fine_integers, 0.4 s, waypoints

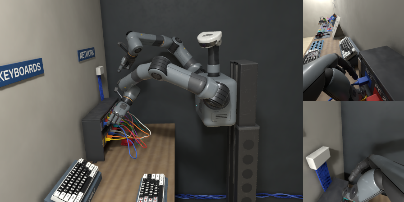R 573 -259 448, 54 -5 -84, -10 -99 0, 10, tips 26 28 124, 25 64 124, 6 44 75, -13 40 67. L 625 22 198, 54 -6 -84, -10 -99 1, 14, tips 28 -24 122, 25 -66 124, 6 -43 75, -13 -40 67. Base. Camera 399 1439 674, 0 -97 -25, -100 2 -5
57315,-25931,44832,29825,-1546,8850,967,2555,2778,12406,2505,6397,12444,560,4394,7488,-1311,4033,6690,62481,2178,19803,29734,-1469,8782,1450,2769,-2352,12203,2523,-6558,12351,560,-4346,7458,-1311,-4034,6678,0,0,0

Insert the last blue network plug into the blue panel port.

57234,-26066,44827,29824,-1550,8862,957,2565,2797,12404,2517,6432,12424,560,4421,7515,-1296,4063,6696,62407,2072,19845,29734,-1473,8789,1034,2579,-2794,12412,2533,-6456,12424,560,-4341,7455,-1301,-4037,6673,-1,0,5
